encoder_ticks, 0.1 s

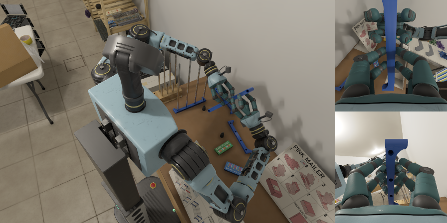R joints 9 37 -12 99 -25 64 -162, 467 -144 514, 16 88 45, 94 0 -33, 33, tips 19 -25 131, 19 24 131, -19 24 131, -19 -25 132. L joints 93 29 -100 92 -30 40 -139, 450 -105 471, -17 -88 -45, -94 2 33, 11, tips 19 13 130, 19 -14 131, -19 -14 131, -19 14 130. Torso joints 900. Base. Camera -171 -421 1273, 39 45 -81, 75 -66 -1
2147,2475,1911,3171,1763,2777,202,33,19,-25,131,19,24,131,-19,24,131,-19,-25,132,3102,2378,912,3100,1712,2506,466,11,19,13,130,19,-14,131,-19,-14,131,-19,14,130,900,0,0,2048

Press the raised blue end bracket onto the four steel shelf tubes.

2146,2475,1912,3170,1764,2779,201,34,19,-26,131,19,26,131,-19,25,131,-19,-26,132,3102,2379,913,3099,1712,2507,466,0,19,-11,117,19,23,107,-19,22,107,-19,-21,108,900,0,0,2048
